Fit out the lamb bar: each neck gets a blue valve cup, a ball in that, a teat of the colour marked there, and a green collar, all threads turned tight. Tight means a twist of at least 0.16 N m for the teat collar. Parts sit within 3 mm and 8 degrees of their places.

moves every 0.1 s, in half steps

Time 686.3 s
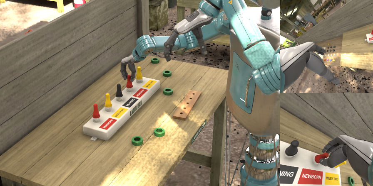C529 R482743727500600500432500573023t515526624i524564626m507565625e557707751 L533639562500600500597500525096t515512623i521394624m504394625e591641528

Rt500484500i500518500m500517500
Rt500482500i500518500m500517500
Rt500486500i500514500m500514500
Rt500493500
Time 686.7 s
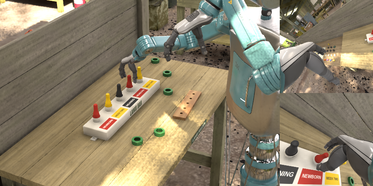C529 R482743727500600500432500573067t515505625i524587626m507587625e557707751 L533639562500600500597500525096t515512623i521394624m504394625e591641528

hold
hold
R500494500e497492503
R500482500e494488504
R501460503e491484505
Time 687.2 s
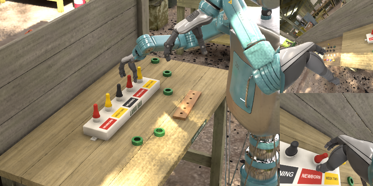C529 R482742726500600500432500573069t515504625i524589626m507589625e557706752 L533639562500600500597500525096t515512623i521394624m504394625e591641528

R501436507500504500500e485480504
R508432527500510500500
R519446558500516500500
R527472585501520498500
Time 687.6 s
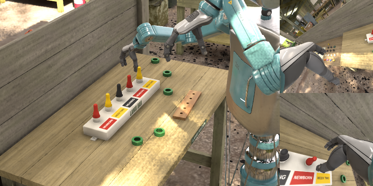C529 R484729733500600500437500578069t515504625i524589626m507589625e556701756 L533639562500600500597500525096t515512623i521394624m504394625e591641528

R531502596501522498500
R530522598500524500500
R530528598500526500500
R530530598500524500500e547472542
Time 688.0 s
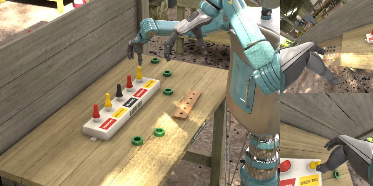C529 R491731754500600500452500588069t515504625i524589626m507589625e567697765 L533639562500600500597500525096t515512623i521394624m504394625e591641528

R530530598502524501500
R530530598502524501500
R530530598500524500500
R532530598501524498500
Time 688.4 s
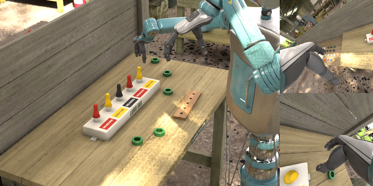C529 R497738775500600500468500595069t515504625i524589626m507589625e576692772 L533639562500600500597500525096t515512623i521394624m504394625e590641528

R532530598501526498500
R531530596502526501500
R531532596502524501500
R531530596502524501500
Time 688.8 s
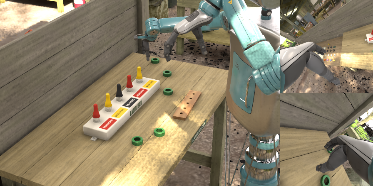C529 R504745796500600500486500599069t515504625i524589626m507589625e581692774 L533639562500600500597500525096t515512623i521394624m504394625e590641528

R530530598500524500500e504498502
R530530598500524500500
R530530598502524501500
R530534589503522499500
